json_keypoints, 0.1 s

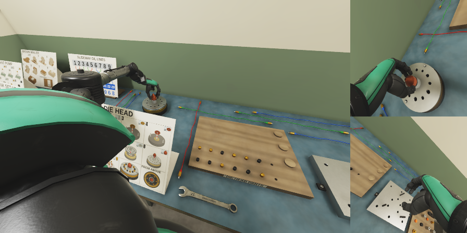R 601 -301 307, 1 0 -100, 87 50 1, 31, tips 15 23 124, 24 70 125, 6 70 125, -10 40 66, -21 39 60. L 490 653 104, 0 0 -100, -99 15 1, 31, tips 14 -23 125, 24 -70 126, 6 -70 125, -10 -43 56, -22 -42 51. Base. Head 43 40. Camera 72 58 557, 54 52 -66, 69 -73 -2
{"right": {"points": [600.0, -301.2, 427.2, 579.1, -314.0, 306.9, 623.6, -288.5, 307.4], "thumb": [14.6, 23.3, 124.4], "index": [23.7, 69.5, 125.1], "middle": [5.9, 69.9, 124.9], "ring": [-9.9, 40.4, 65.7], "little": [-21.4, 38.6, 59.8]}, "left": {"points": [490.6, 652.9, 224.0, 464.6, 657.0, 104.2, 515.5, 649.4, 103.9], "thumb": [14.2, -23.3, 124.8], "index": [24.2, -69.7, 125.5], "middle": [6.2, -69.8, 125.3], "ring": [-10.0, -42.9, 55.9], "little": [-22.0, -42.1, 50.7]}, "base": [0.0, 0.0, 0.000], "head": [0.758, 0.705]}

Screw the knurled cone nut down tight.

{"right": {"points": [600.2, -301.2, 427.0, 579.2, -313.9, 306.8, 623.9, -288.4, 307.3], "thumb": [14.5, 23.4, 123.7], "ring": [-10.0, 40.4, 65.7], "little": [-21.1, 38.6, 59.9]}, "left": {"points": [490.2, 653.5, 223.9, 460.2, 658.0, 104.1, 518.8, 649.5, 103.7], "thumb": [15.3, -19.3, 124.3], "index": [24.1, -73.0, 125.5], "middle": [6.2, -73.2, 125.4], "ring": [-10.0, -41.9, 57.4], "little": [-22.0, -41.1, 51.7]}}
